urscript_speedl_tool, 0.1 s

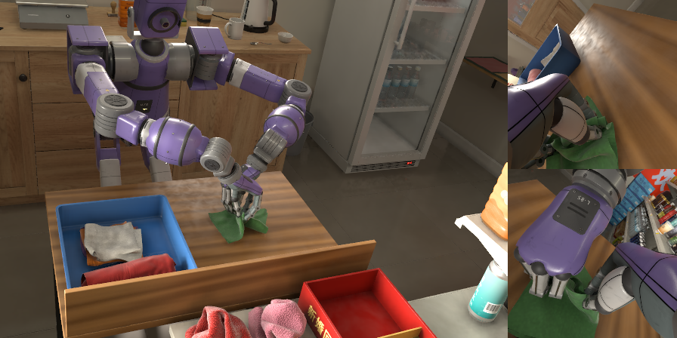R 108 871 1192, 3 100 -8, 92 0 38, 0, tips 14 35 125, 19 50 125, 4 50 126, -13 47 122. L 81 907 1260, 8 97 -21, 92 0 38, 0, tips 14 -37 125, 19 -51 126, 5 -50 126, -13 -48 122. Base. Camera 927, 8 52 85, 99 -16 0

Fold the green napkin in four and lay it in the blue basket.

speedl(in_tool([-0.012, 0.004, -0.029, 0.00, 0.00, 0.00]), a=5) # right
rq_move(255) # right
set_thumb([0.000, 0.000, 0.000]) # right
set_index([0.000, 0.000, 0.000]) # right
set_middle([0.000, 0.000, 0.000]) # right
set_ring([0.000, 0.000, 0.000]) # right
speedl(in_tool([-0.019, 0.003, -0.037, 0.00, 0.00, 0.00]), a=5) # left
rq_move(255) # left
set_thumb([0.000, 0.000, 0.000]) # left
set_index([0.000, 0.000, 0.000]) # left
set_middle([0.000, 0.000, 0.000]) # left
set_ring([0.000, 0.000, 0.000]) # left
set_base([0.000, 0.000, 0.00])
